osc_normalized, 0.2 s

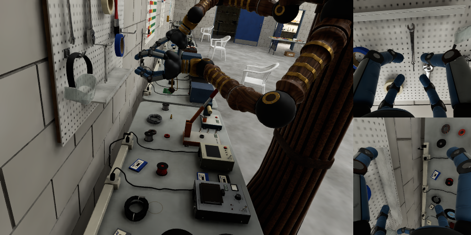R 699 -191 1310, 51 1 -86, -58 74 -34, 195, tips 0 -107 179, 107 0 179, 0 107 179, -108 0 179. L 779 115 1342, 100 -2 -6, -3 75 -66, 60, tips 0 40 179, 40 0 179, 0 -40 179, -40 0 179. Camera 631 1132 1588, -4 -90 -43, -99 -2 12

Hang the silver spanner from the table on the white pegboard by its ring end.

[0.004, 0.001, -0.002, 0.000, 0.000, 0.000, -0.99, 0.000, 0.000, 0.000, 0.000, 0.000, 0.000, 0.000, 0.000, 0.000, 0.000, 0.000, 0.000, -0.012, 0.001, -0.003, 0.000, 0.000, 0.000, 0.39, 0.000, 0.000, 0.000, 0.000, 0.000, 0.000, 0.000, 0.000, 0.000, 0.000, 0.000, 0.000]
